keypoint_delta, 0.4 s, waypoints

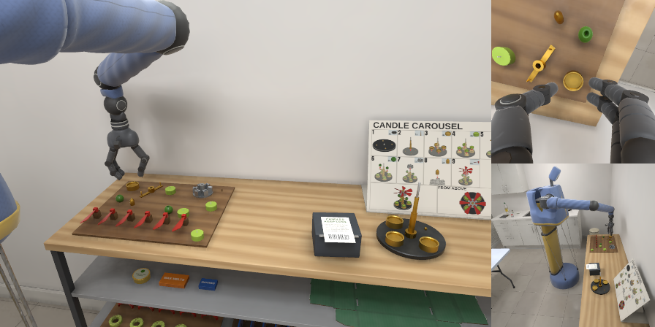R -461 561 1199, 1 100 1, -100 1 0, 54, tips 0 -39 176, 15 37 178, -15 37 178. Base. Camera 638, -2 41 91, 100 5 0

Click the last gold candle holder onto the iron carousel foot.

R501546501495499499504499499t500500500i500500500m500500500 B500500500
